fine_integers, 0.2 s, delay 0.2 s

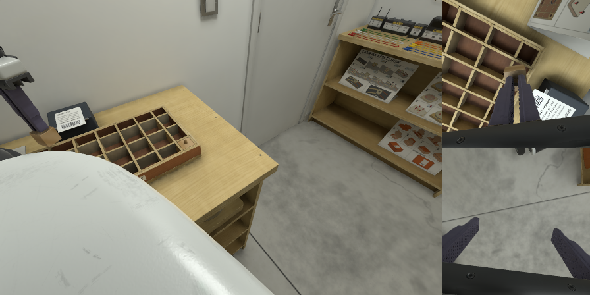R 333 -369 161, 0 0 -100, 53 85 1, 128. L 110 661 145, -4 -2 -100, -38 92 -1, 8. Base. Head 41 46. Camera 131 53 463, 52 46 -72, 66 -75 0
33310,-36878,16126,8705,30147,74,12800,10959,66067,14530,6050,-30373,253,841,0,0,0,7216,8029

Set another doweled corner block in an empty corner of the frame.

33309,-36875,16124,8708,30159,37,12800,10894,66135,14534,6057,-30401,251,41,-1,-1,-1547,7211,8029
